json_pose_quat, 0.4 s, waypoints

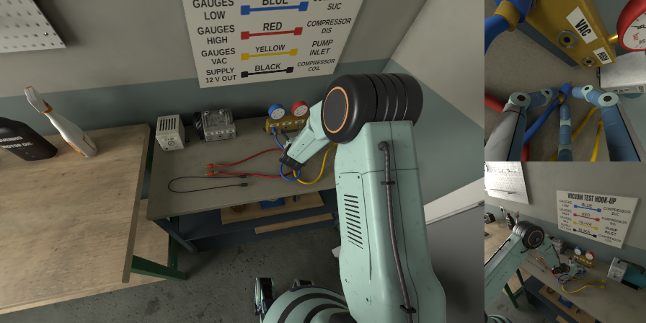R 625 -9 23, 78 -29 -55, -4 -91 42, 26, tips 0 -21 146, 18 11 147, -18 11 146. Base. Camera 45 214 667, 58 3 -82, 6 -100 0
{"arm": {"position": [0.625, -0.009, 0.023], "rotation": [0.201, 0.878, 0.078, 0.428], "gripper": 0.026, "thumb": [0.000, -0.021, 0.146], "index": [0.018, 0.011, 0.147], "middle": [-0.018, 0.011, 0.146]}, "base": [0.000, 0.000, 0.000]}

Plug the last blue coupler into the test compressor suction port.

{"arm": {"position": [0.624, -0.009, 0.019], "rotation": [0.200, 0.877, 0.078, 0.429], "gripper": 0.016, "thumb": [0.000, -0.016, 0.146], "index": [0.014, 0.008, 0.147], "middle": [-0.014, 0.008, 0.146]}}
